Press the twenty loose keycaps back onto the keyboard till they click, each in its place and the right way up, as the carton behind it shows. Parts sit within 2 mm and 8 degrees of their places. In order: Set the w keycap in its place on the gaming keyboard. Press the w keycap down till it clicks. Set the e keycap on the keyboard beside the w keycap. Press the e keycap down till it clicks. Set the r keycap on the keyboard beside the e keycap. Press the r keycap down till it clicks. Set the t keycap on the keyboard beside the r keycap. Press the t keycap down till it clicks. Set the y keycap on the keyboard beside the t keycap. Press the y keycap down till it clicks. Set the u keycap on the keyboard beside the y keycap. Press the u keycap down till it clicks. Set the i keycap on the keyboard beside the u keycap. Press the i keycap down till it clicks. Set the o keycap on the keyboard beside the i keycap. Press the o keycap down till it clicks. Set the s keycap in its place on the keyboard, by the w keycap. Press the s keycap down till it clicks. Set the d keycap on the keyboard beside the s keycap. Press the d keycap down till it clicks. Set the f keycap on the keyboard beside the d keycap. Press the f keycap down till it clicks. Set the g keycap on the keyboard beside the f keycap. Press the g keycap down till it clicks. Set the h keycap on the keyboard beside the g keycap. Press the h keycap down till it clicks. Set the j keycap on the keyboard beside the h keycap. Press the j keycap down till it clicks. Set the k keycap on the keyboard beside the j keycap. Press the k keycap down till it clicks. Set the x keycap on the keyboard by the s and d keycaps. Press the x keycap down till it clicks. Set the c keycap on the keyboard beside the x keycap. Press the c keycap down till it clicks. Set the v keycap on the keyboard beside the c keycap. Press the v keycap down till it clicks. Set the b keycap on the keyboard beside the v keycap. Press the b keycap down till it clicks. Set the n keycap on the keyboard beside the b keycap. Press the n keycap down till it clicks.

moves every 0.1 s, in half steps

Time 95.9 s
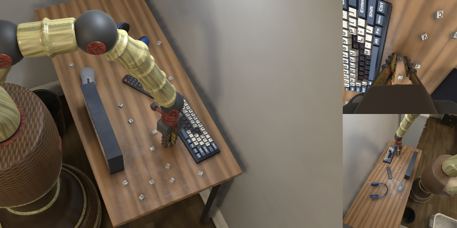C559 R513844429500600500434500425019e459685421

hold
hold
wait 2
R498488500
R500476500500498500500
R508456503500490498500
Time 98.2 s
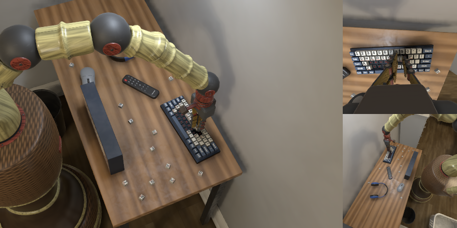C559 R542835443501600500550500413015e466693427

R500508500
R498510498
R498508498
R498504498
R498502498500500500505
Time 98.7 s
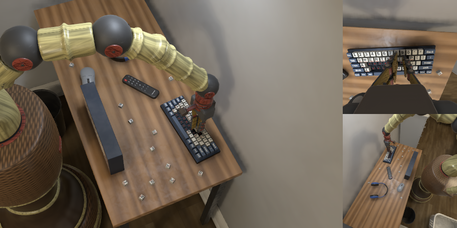C559 R542838443501600500550500413015e467696427

hold
hold
hold
hold
hold
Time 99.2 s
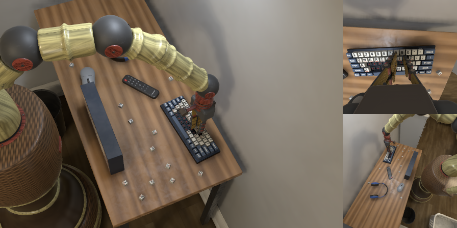C559 R542838443500600500550500413020e467696427

hold
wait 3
R498494500
R498490500502500500480
hold
hold
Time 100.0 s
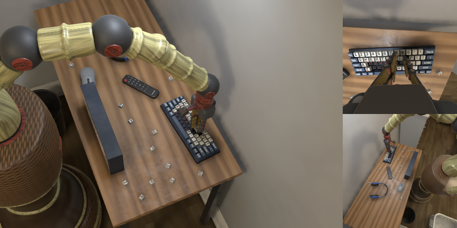C559 R542837444500600501550501413019e467695427

hold
hold
hold
hold
hold
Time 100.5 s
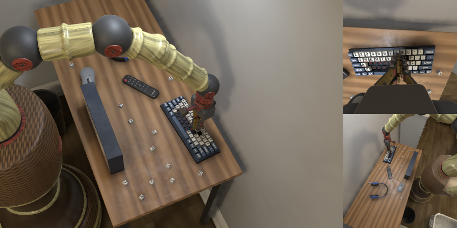C559 R542837444500600501550501413000e467695427

R498498498
R498504498
R496510498
R494516497
R492518497
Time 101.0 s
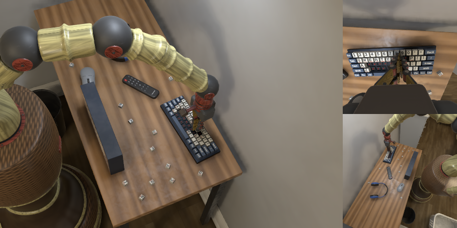C559 R542838443501600501550500413000e467696427

R488526497
R487534494
hold
hold
R492518497498500502500
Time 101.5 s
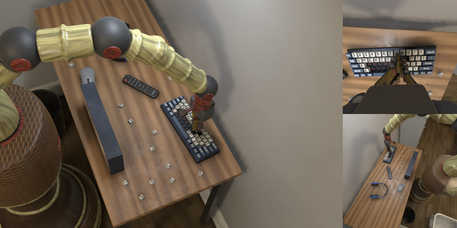C559 R542838443501600501550500413000e468697427

R496504498
R498496498
R498488498
R496482498
R496478498500500500524
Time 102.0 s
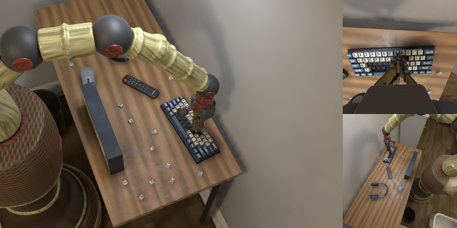C559 R542837443501600500550500413000e467695427

R497482492500496500500
R499490478502490500500
R500494450502480500500
R502496422500468500500
R503496398500456500500
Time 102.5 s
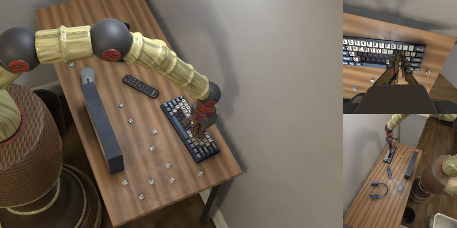C559 R543835431500600501565500424009e467693422

R502496385500448500500
R503496379500446500500
R502498383500448500500
R502498400500456500500
R504500422498466498500
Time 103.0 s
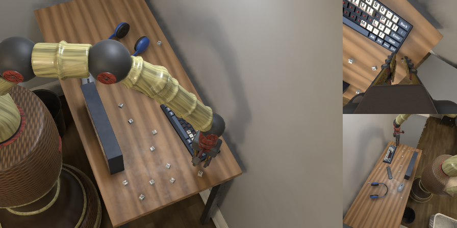C559 R544835403500600502591501459024e468693405

R502512454498478498500
R498524480498488500500
R497524496
R498516500
hold
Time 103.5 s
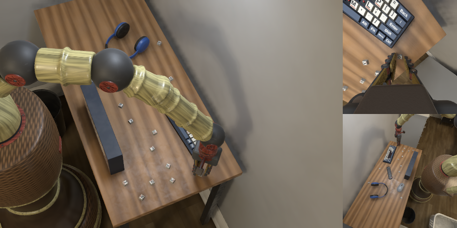C559 R545841398500600501594500466024e469697401

hold
R498496500
hold
hold
hold
R498496502
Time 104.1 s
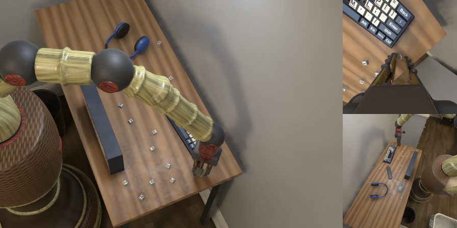C559 R545841398500600501594500466024e469698401

R498496504
hold
hold
hold
R498504500
R498512500
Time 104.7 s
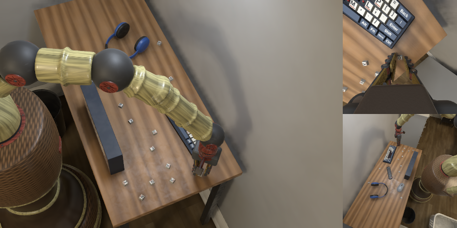C559 R545842398500600501594500466024e469698402

R498514500
R498510500500500500490
hold
hold
hold
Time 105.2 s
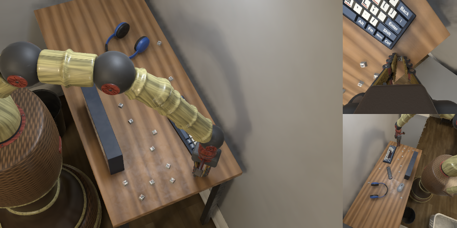C559 R545844398500600501594500466015e470700402

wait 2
R498496500
R498488500
R498476500
R498456504500502498500
R499444510500506498500
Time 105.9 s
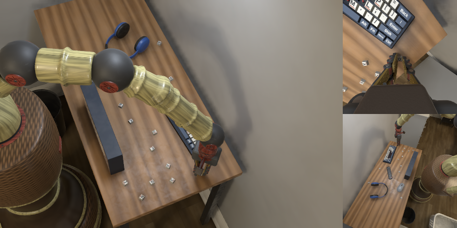C559 R544840398501600501594500466015e469697402

R498452534500516500500
R498472562500530502500
R500488597500546502500
R502494617500558500500
R498496627500562500500
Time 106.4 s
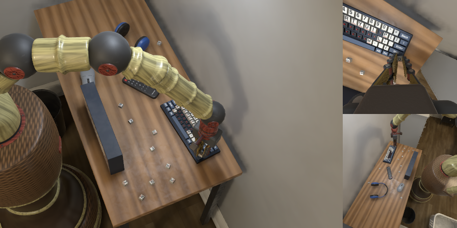C559 R545833417501600500578500438015e467692413

R497496621500560500500
R498496595500548500500
R498498564502534500500
R498502530502518500500
R499504508
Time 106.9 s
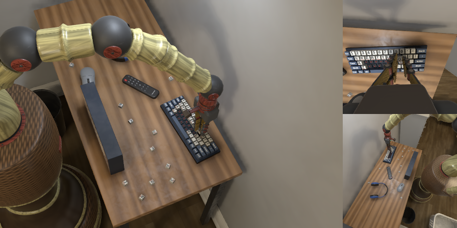C559 R545834439500600500550499413015e467694425

R498502498502502498500
R498498498
hold
hold
hold
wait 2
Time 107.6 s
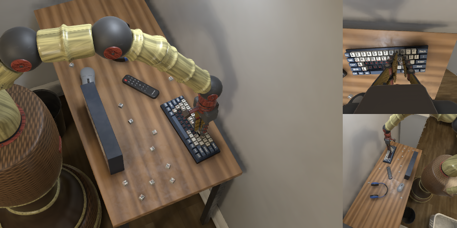C559 R545835440501600500549500413015e467694425

R499496496
hold
hold
hold
R498502498500498500500
R498508498
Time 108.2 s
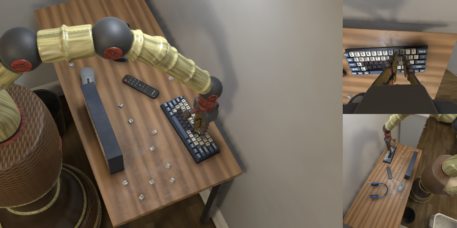C559 R545835439501600500550500413015e467695425

R498510498
R498508500
R498506500
R496502498500500500505
hold
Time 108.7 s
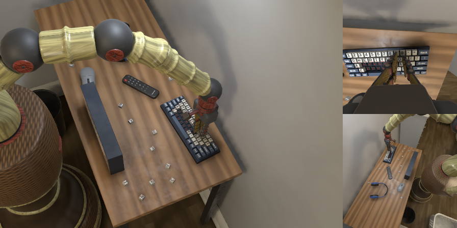C559 R545838439501600500550500413015e468697425

hold
hold
hold
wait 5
R498494498
R498490498500500500480
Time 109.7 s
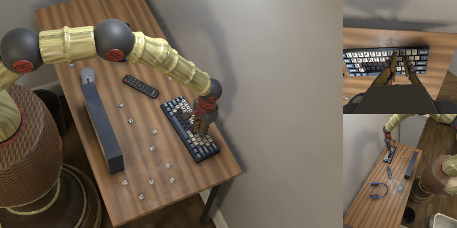C559 R545837439501600500550500413020e468697425

hold
hold
hold
hold
hold
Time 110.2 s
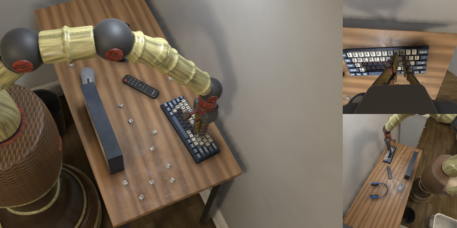C559 R545837439501600500550500413008e468696425

hold
hold
R498498500
R498504500
R496510498
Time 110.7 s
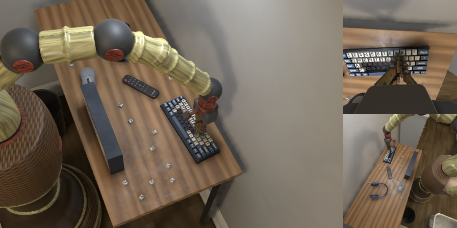C559 R545838439501600500550500413000e468697425

R492516497
R492518497
R488524497
R486532496
hold
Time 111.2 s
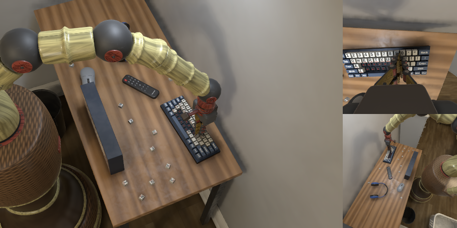C559 R545838439502600500550499413000e468698425

hold
R492518497
R496504498
R498496498
R498488498
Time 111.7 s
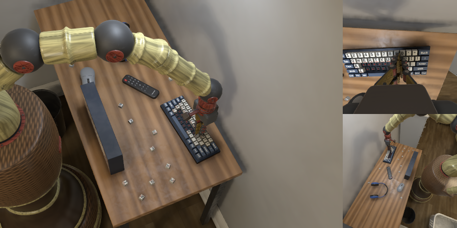C559 R545838439500600500550500413000e468698425

R498482500
R493476507500498500524
R484482532500494500500
R476488562500490500500
R466494593500486500500
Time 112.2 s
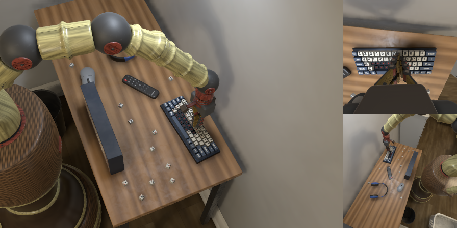C559 R541835449501600500554500416001e466694429

R460496614500484500500
R453498623502482500500
R453496623502482500500
R453496623502482500500
R454496625502482500500
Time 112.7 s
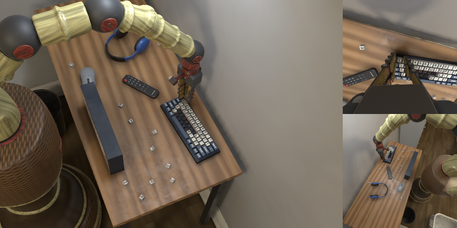C559 R530835482501600500567500426024e460694447

R454496625502482500500
R454496625502482500500
R455496623502482500500
R453496623502482500500
R453496623502482500500
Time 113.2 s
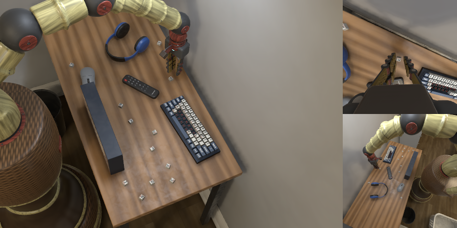C559 R517835515500600500579500438024e453698465

R454496625502482500500
R455498623500482500500
R455496623502482500500
R453496621502482500500
R456498613502482498500
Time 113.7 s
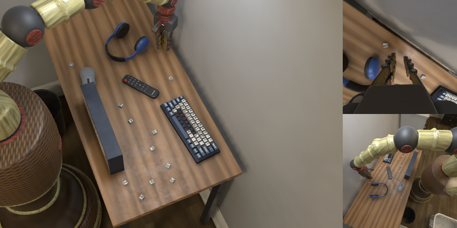C559 R506835549500600500588500452024e445708482

R465510590502486498500
R476520562502490500500
R488524529
R495518509
hold
